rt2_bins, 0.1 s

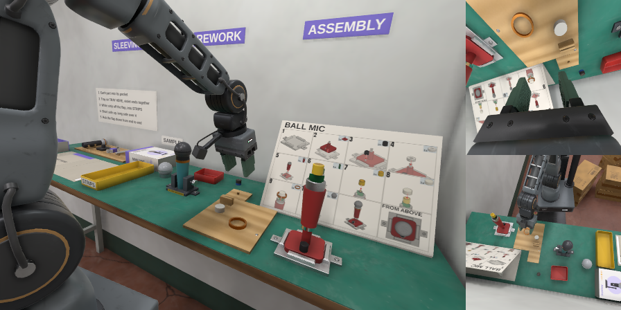R 452 -149 151, 33 -13 -94, 34 94 -1, 51. Base. Camera -63 -305 319, 92 31 -25, 34 -94 7

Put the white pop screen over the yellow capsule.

0 130 138 112 128 128 134 117 128 128 128
